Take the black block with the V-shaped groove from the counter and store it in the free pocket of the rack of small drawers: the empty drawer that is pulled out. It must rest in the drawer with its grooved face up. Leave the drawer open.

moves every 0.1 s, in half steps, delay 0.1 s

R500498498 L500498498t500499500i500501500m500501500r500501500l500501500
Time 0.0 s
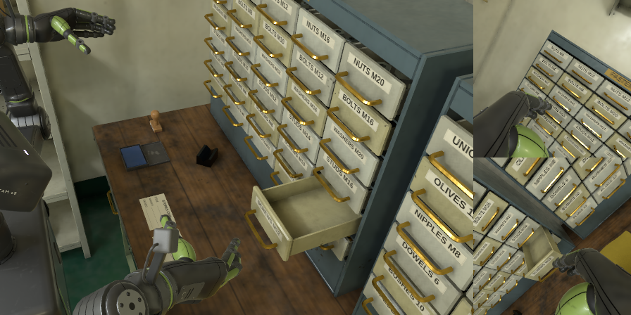C540 R488630360494526596591541495096t515488623i521606624m504606625r487607622l472604602e493648256 L421613486593530478474511404096t515512623i521394624m504394625r487393622l472396602e368677483

L502500498504502501500t500489501i500512501m500512500r500512500l500509505
L504504499509506505500t500491501i500508501r500512500l500508504
R502500498 L509512505514510508500t500493501i500506500m500505500r500505500
L515524508518512511500i500501500m500499500r500503500l501503501
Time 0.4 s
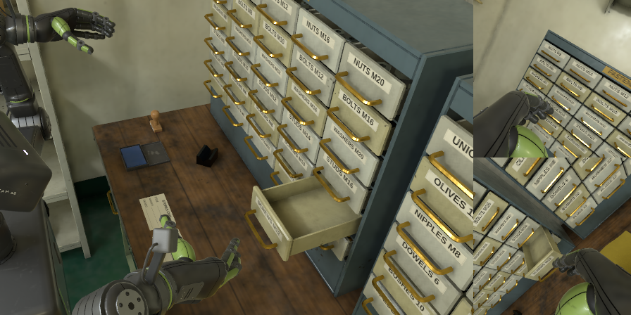C540 R488630360494526596591541495096t515488623i521606624m504606625r487607622l472604602e492648256 L422615487591534476469516406083t515502624i521404625m504404625r487404622l472406607e369678483

L522538512524514512500t500487501i500507501m500502500l500499500
L529548515527518514500t500499500i500501500m500501500
L534556519527518516500t500486500i500509500m500505500
L536558518527518516500t500504499i500498499m500502500
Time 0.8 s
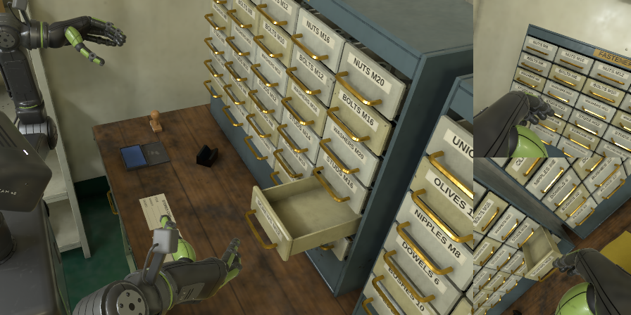C540 R488630360494526596591541495096t515488623i521606624m504606625r487607622l472604602e492648256 L428626490583548473455529416072t515495625i521409626m504406625r488406622l472405607e373685482

L536558518529518515500m500501500
L538558518529518515500
L538558518527518514500i500499500
L538558518527518514500
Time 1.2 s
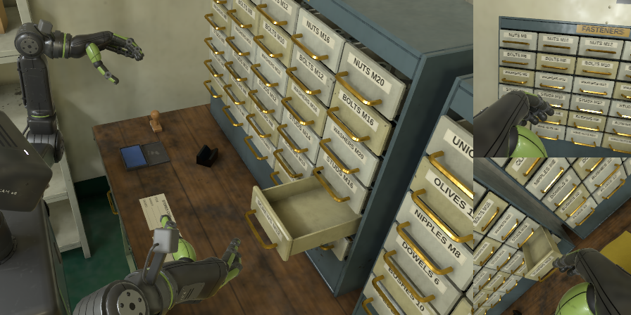C540 R488630360494526596591541495096t515488623i521606624m504606625r487607622l472604602e492648256 L435640495573563473440540431077t515499624i521407625m504407625r488406622l472405607e376693479

L536558518529518515500t500501500
L536558518529518515500
L535558516529518515500
L535556516529516513500
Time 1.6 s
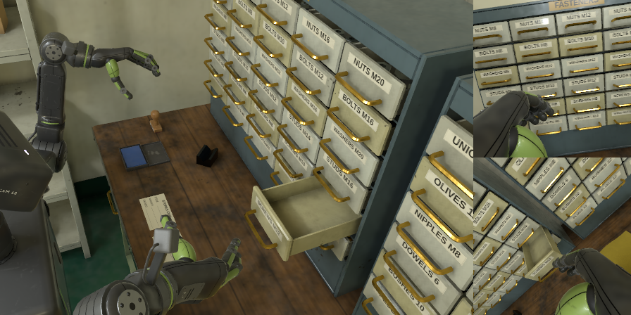C540 R488630360494526596591541495096t515488623i521606624m504606625r487607622l472604602e492648256 L443654499562576479427546450078t515500624i521407625m504407625r488406622l472405607e377697477

L535560516527518514500
L533560517527518516500
L533560517529518515500
L533560517529518513500
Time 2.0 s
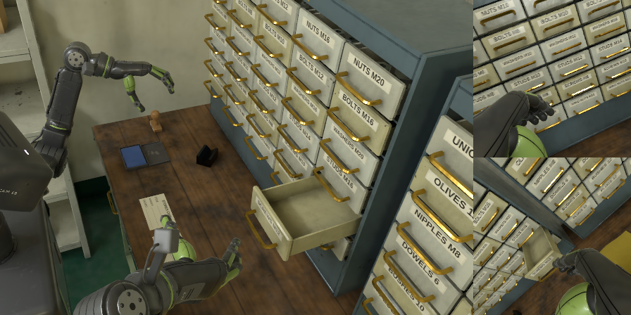C540 R488630360494526596591541495096t515488623i521606624m504606625r487607622l472604602e492648256 L450668503550586488416545471078t515500624i521407625m504407625r488406622l472405607e377700476

L533560515529518513500
L535562514529516515500
L536564518529516515500
L536564518527518514500
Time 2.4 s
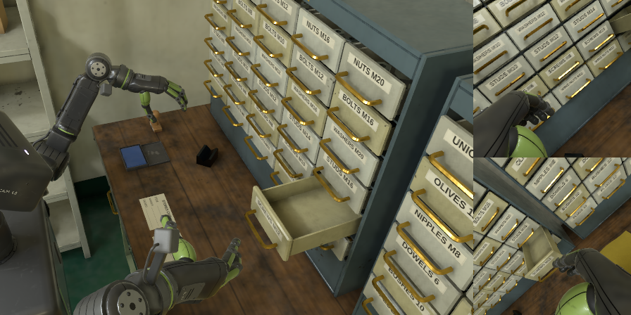C540 R488630360494526596591541495096t515488623i521606624m504606625r487607622l472604602e492648256 L458683508539592501408539492078t515500624i521407625m504407625r488406622l472405607e378701475

L538566518527518514500
L538566520529518513500
L540568522529518513500
L544570523529518515500
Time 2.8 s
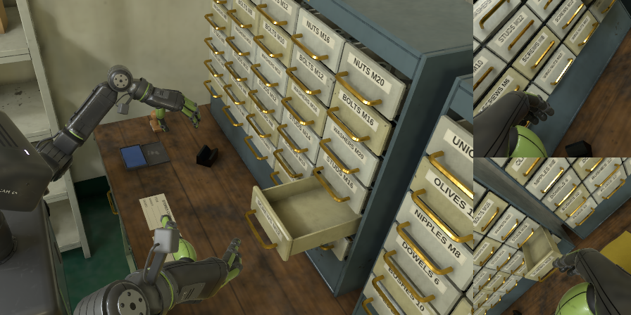C540 R488630360494526596591541495096t515488623i521606624m504606625r487607622l472604602e492648256 L466698513530594515405528513078t515500624i521407625m504407625r488406622l472405607e380701476

L547570524529518515500
L547570526529518513500
L545566525526516512500
L541556524524514512500
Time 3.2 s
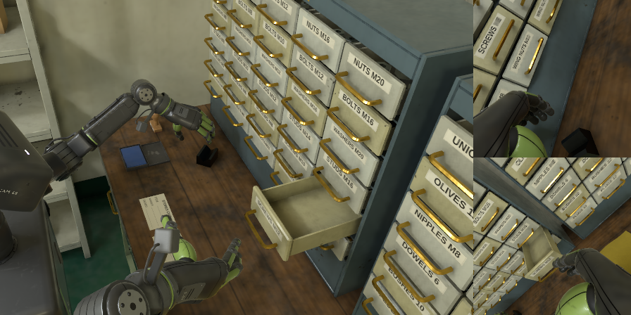C540 R488630360494526596591541495096t515488623i521606624m504606625r487607622l472604602e492648256 L478716520522592533406511532078t515500624i521407625m504407625r488406622l472405607e387701476

L530544519515510508500
L519532515507504503500
L508520509
L501506504
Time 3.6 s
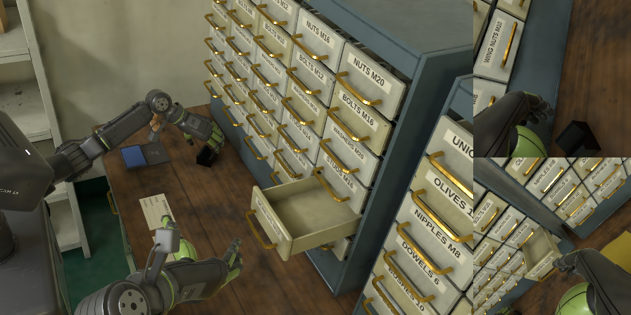C540 R488630360494526596591541495096t515488623i521606624m504606625r487607622l472604602e492648256 L482722523521591537407507536078t515500624i521407625m504407625r488406622l472405607e393702476

hold
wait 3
L500496498
L499494496
hold
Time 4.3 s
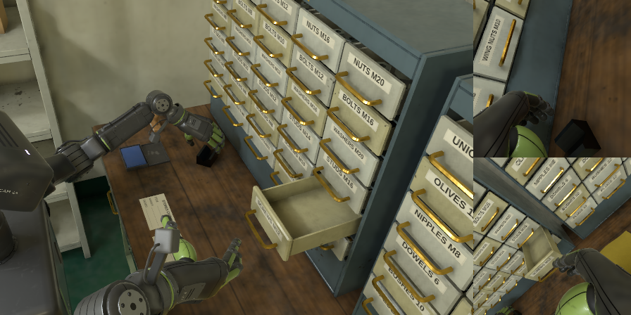C540 R488630360494526596591541495096t515488623i521606624m504606625r487607622l472604602e492648256 L482722523521591537407507535078t515500624i521407625m504407625r488406622l472405607e393702476

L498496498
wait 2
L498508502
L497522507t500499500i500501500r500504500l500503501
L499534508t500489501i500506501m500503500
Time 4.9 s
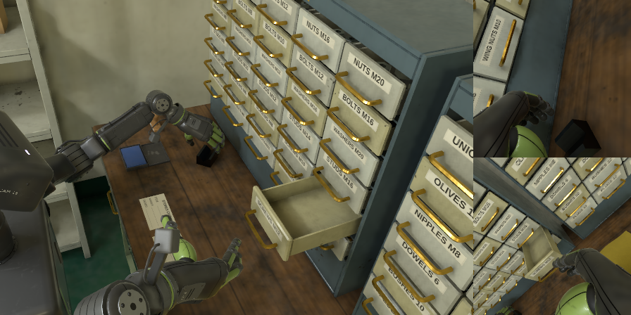C540 R488630360494526596591541495096t515488623i521606624m504606625r487607622l472604602e492648256 L481724524521590537407507535078t515500624i521407625m504407625r488406622l472405607e393702475

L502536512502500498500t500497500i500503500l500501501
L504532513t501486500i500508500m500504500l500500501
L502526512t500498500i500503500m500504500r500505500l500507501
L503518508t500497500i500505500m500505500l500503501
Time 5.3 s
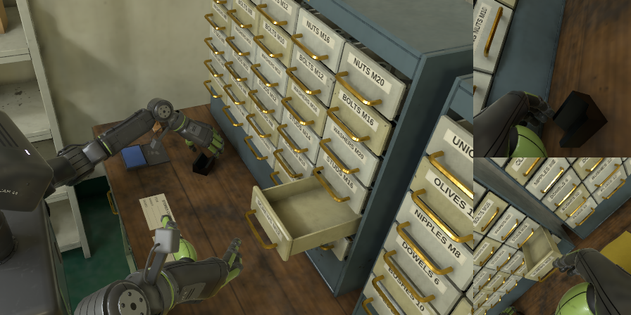C540 R488630360494526596591541495096t515488623i521606624m504606625r487607622l472604602e492648256 L482732527522590537407508535062t515489625i521414625m504411625r488410622l472409608e394704474

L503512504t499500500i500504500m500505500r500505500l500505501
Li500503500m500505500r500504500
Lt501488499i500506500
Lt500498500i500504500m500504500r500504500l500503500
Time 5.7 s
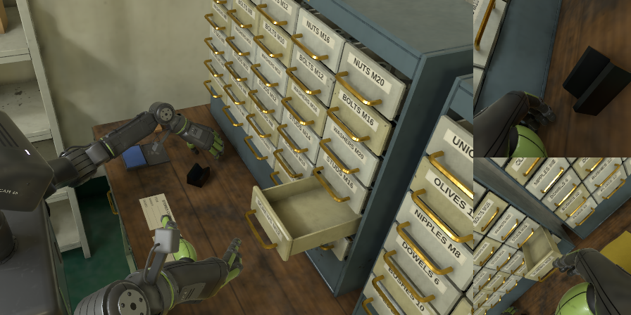C540 R488630360494526596591541495096t515488623i521606624m504606625r487607622l472604602e492648256 L483734528522590538407508536052t515486625i521419626m504417625r488417622l473415610e395704474

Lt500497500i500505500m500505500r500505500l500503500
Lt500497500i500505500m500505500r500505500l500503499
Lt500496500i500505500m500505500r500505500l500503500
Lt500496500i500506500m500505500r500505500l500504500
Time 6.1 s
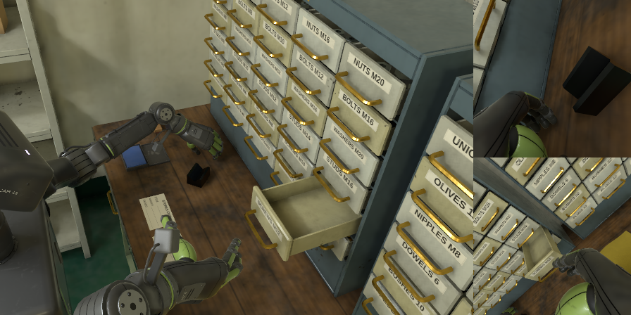C540 R488630360494526596591541495096t515488623i521606624m504606625r487607622l472604602e492648256 L483734528522590538407508535043t515482625i521425626m504423625r488422622l473419609e395704474

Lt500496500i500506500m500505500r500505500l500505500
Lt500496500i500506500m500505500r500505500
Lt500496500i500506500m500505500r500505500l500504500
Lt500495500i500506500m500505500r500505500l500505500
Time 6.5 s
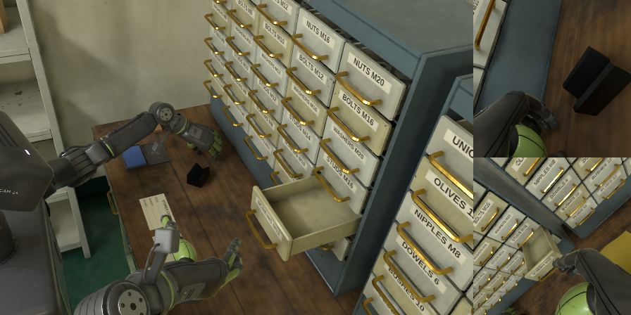C540 R488630360494526596591541495096t515488623i521606624m504606625r487607622l472604602e492648256 L483734528522590538407508535030t515476625i521434626m504430625r488430622l472425609e395704474

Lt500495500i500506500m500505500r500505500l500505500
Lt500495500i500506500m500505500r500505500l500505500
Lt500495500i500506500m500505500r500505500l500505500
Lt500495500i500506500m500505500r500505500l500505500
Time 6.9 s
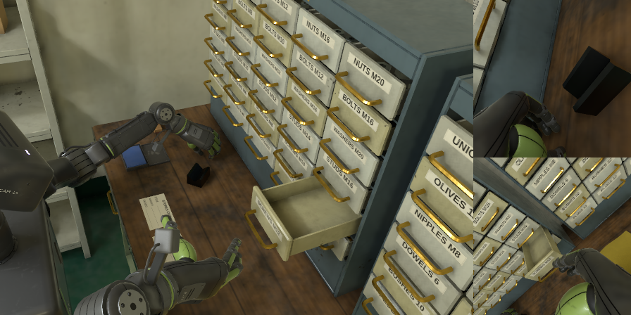C540 R488630360494526596591541495096t515488623i521606624m504606625r487607622l472604602e492648256 L483734528522590538407508535016t515470625i521441626m504436626r488436622l472432609e395704474

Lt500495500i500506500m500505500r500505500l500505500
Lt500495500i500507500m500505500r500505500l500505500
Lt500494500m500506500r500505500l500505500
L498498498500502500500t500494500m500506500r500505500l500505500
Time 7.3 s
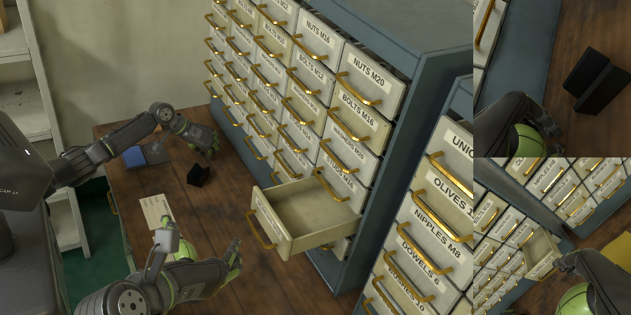C540 R488630360494526596591541495096t515488623i521606624m504606625r487607622l472604602e492648256 L483734528522590538407508535005t515465625i521448626m504442626r488442622l472438609e395704474

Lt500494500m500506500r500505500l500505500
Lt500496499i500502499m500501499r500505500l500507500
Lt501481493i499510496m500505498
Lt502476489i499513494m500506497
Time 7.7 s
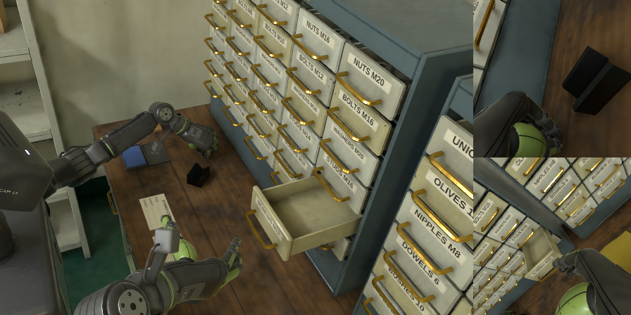C540 R488630360494526596591541495096t515488623i521606624m504606625r487607622l472604602e492648256 L483734528522590537407508536000t515460625i521449626m504448625r488448622l472445609e395704474

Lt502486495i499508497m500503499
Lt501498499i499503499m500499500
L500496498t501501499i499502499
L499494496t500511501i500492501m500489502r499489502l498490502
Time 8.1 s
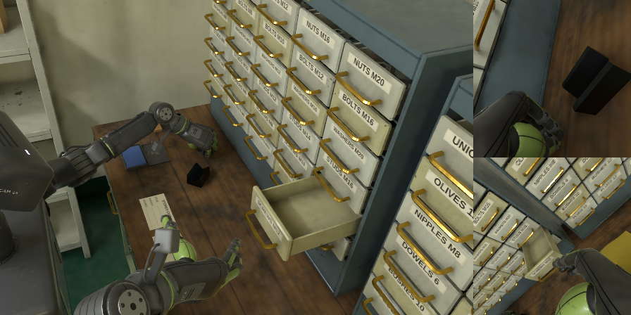C540 R488630360494526596591541495096t515488623i521606624m504606625r487607622l472604602e492648256 L483734528522590537407508536000t514458624i521449626m504449625r488449622l472447609e395704474

L497490494t500529502i502473503m500475503r499476503l497474502
L497482492t500540501i500465501m500466501r500465500l500464498
L496474489t500532499i499468498m500469498r501469498l501473497
L493462481m500482498l503484496
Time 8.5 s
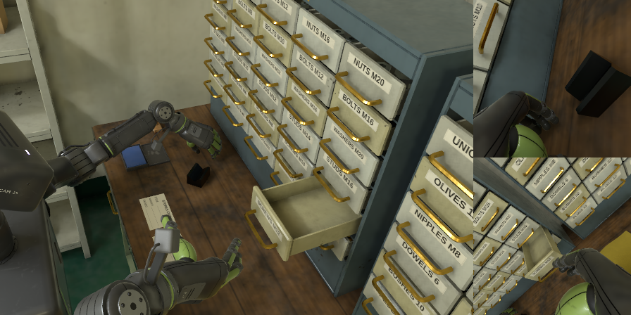C540 R488630360494526596591541495096t515488623i521606624m504606625r487607622l472604602e492648256 L482731526522590537407508536066t514495625i522414627m504414626r487414623l470411609e394704474

L490454477m500492499r500491498l502493497
L491458481r500497499
L493470485
L497482492l500501501
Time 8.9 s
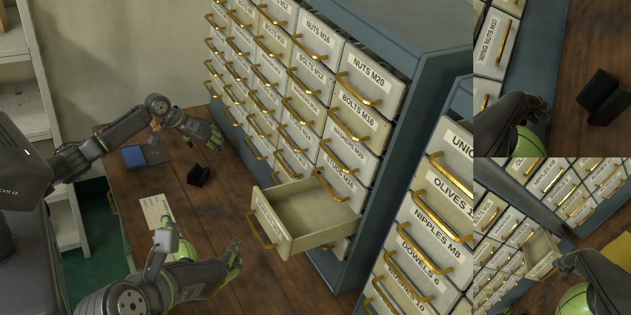C540 R488630360494526596591541495096t515488623i521606624m504606625r487607622l472604602e492648256 L481723523522590537407508536080t514501624i521406626m504406625r487405621l472405606e391702475

hold
L500498498l500501500
Ll500499500
L497496494t501497501i500499500r500501500l500499500
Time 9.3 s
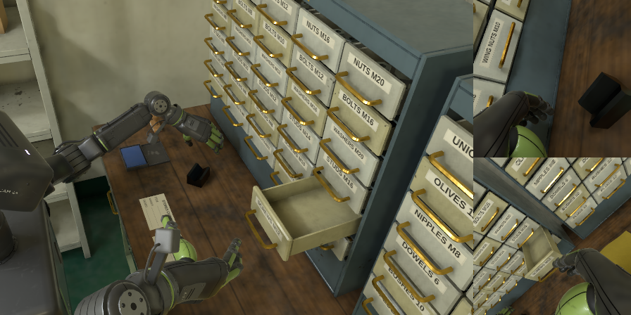C540 R488630360494526596591541495096t515488623i521606624m504606625r487607622l472604602e492648256 L481723522522590537407508536080t514501624i521406626m504406625r488405621l473407608e391702476

L489494482t501498501i500501500m500501500
L481492463498500500500
L482488442e470516489
L483486426498502500500e469520485
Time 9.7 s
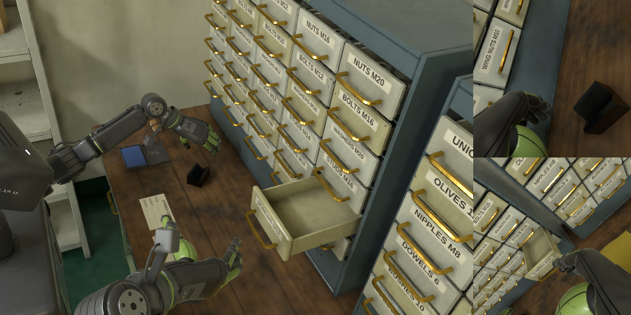C540 R488630360494526596591541495096t515488623i521606624m504606625r487607622l472604602e492648256 L478721515522590537407508536078t515499625i521407626m504407625r488406621l473407608e386704474

L485492421496502501500
L488500427
L491510447
L497516472498502500500
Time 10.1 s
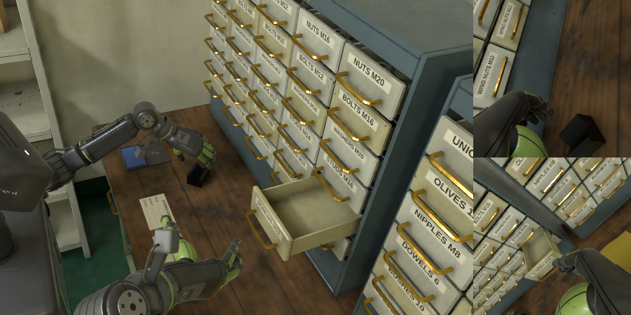C540 R488630360494526596591541495096t515488623i521606624m504606625r487607622l472604602e492648256 L475721500522591535407508536078t515499625i521407626m504407625r488406621l473407608e379708471

L500510488
hold
hold
hold
L501514508t500497500i500504500m500503500r500504500l500501501
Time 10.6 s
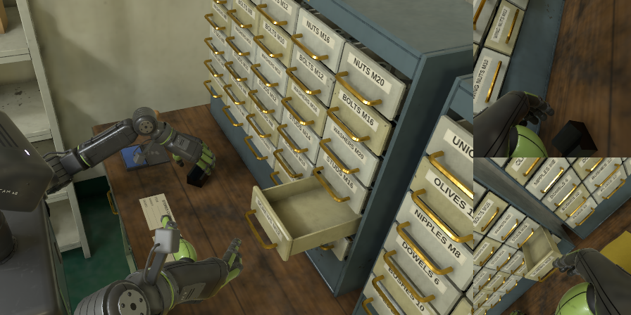C540 R488630360494526596591541495096t515488623i521606624m504606625r487607622l472604602e492648256 L475723499522591534408508537078t515499625i521407626m504407625r488406621l473407608e379709470

L503532516
L505542519500498498500
L505540517t500492500i500503500m500503500r500505500l500504501
L504530511t500498500i500503500m500505500r500505500l500508501
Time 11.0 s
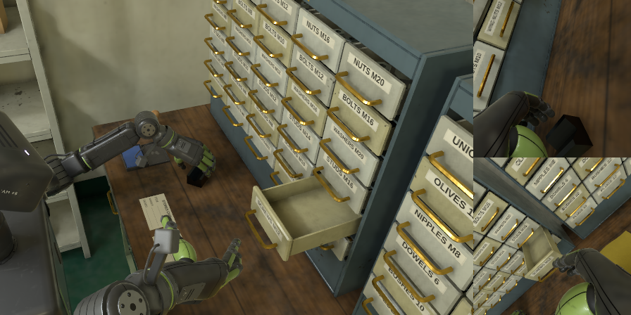C540 R488630360494526596591541495096t515488623i521606624m504606625r487607622l472604602e492648256 L476730502522591534407509536071t515496625i521410626m504410625r488410621l473408608e380711468

L503518508t500498500i500504500m500505500r500505500
L501508504t500498500i500504500m500505500r500504500
Li500504500m500504500r500503500
Li500503500
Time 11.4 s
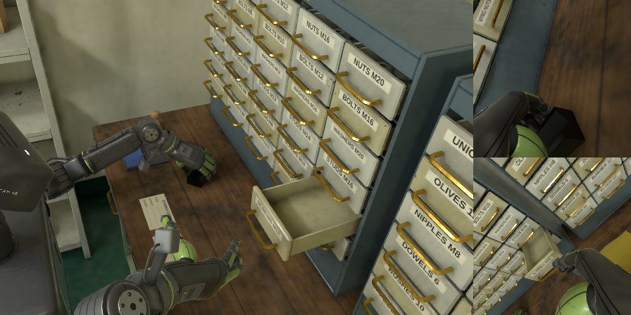C540 R488630360494526596591541495096t515488623i521606624m504606625r487607622l472604602e492648256 L477734504522591534407509536061t515492625i521415626m504416625r488416621l473416609e380712468

Lt500498500i500504500m500505500r500505500l500505500
Lt500498500i500505500m500505500r500501500
Lt500498500m500500499r500499500l500505500
Lt500497500i500501500m500498500l500505500
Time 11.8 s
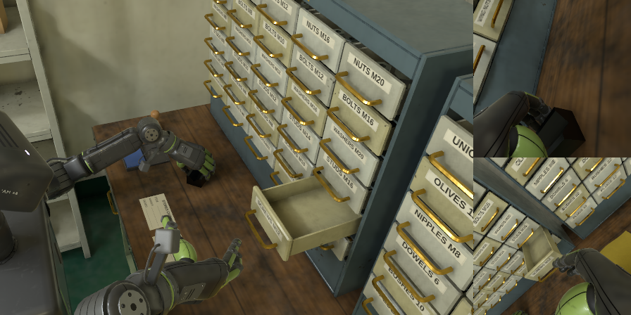C540 R488630360494526596591541495096t515488623i521606624m504606625r487607622l472604602e492648256 L477734504523591534407509537055t515489625i521420626m504419625r488418622l472421609e380712468

Li500499500r500499500l500505500
Lt500496499l500505500
Lt500496500l500505500
Lt499495500l500505500
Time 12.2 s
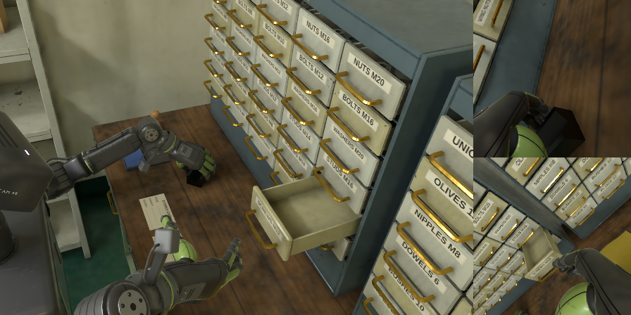C540 R488630360494526596591541495096t515488623i521606624m504606625r487607622l472604602e492648256 L477734504523591534407509536052t516485624i521419626m504417626r488417622l472428609e380712468

Lt499496500l500505500
Lt500495500l500505500
Ll500505500
Lt501484497i500509499m500505499r500502500l500489500
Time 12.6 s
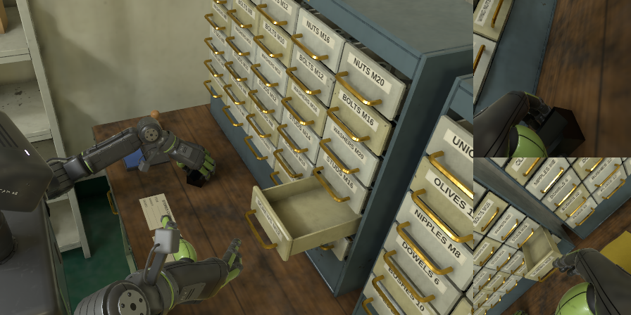C540 R488630360494526596591541495096t515488623i521606624m504606625r487607622l472604602e492648256 L476734504522591534407509536048t515481625i521418626m504417626r488417622l472434609e380712468

Lt503468490i500519497m500510498r500504500
Lt505455481i499527494m500514497r500507499
Li499526494
Lt505456480i499528493m501516496r500507499l500502500
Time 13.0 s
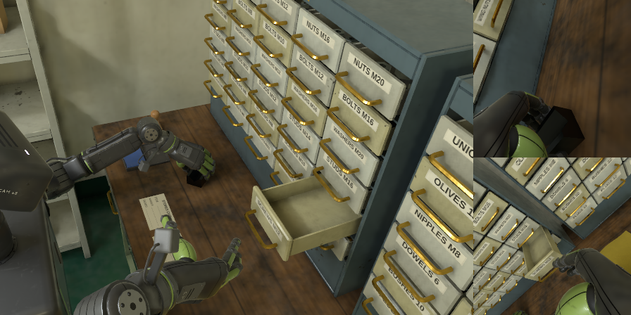C540 R488630360494526596591541495096t515488623i521606624m504606625r487607622l472604602e492648256 L476734504522591534407509537044t515478624i521420625m504419625r487418621l472423609e380712468

Li500529493
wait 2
L501482492
L503464483
L510440474500502498500
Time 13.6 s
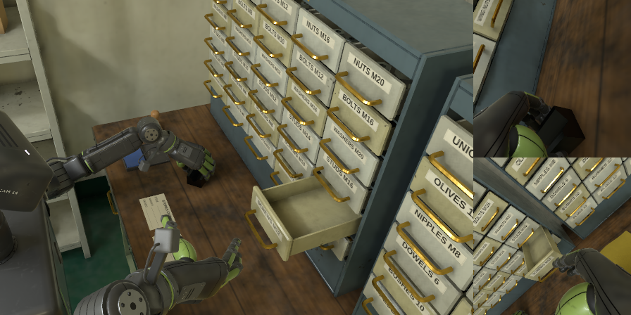C540 R488630360494526596591541495096t515488623i521606624m504606625r487607622l472604602e492648256 L477733503522592534407509537044t517478624i522420625m505420625r487419621l472424609e381711469

L516422463500506500500
L526410451502510500500t501456480r501506500
L533408446500514500500
L537412443500516498500e558478517
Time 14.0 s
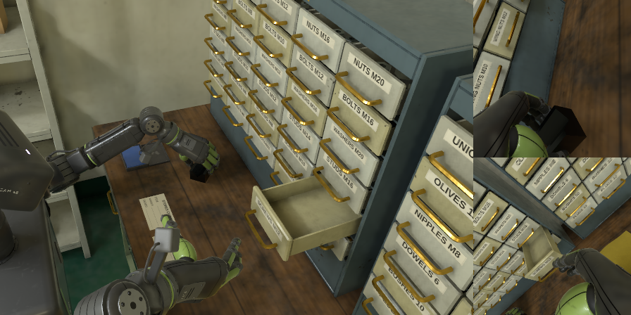C540 R488630360494526596591541495096t515488623i521606624m504606625r487607622l472604602e492648256 L482717495524591533410509542043t518478624i522420625m505420625r488419621l472424609e387706473

L541412440500516498500e565480511
L542414438500516500500
L541414440500516500500
L541416440498516498500
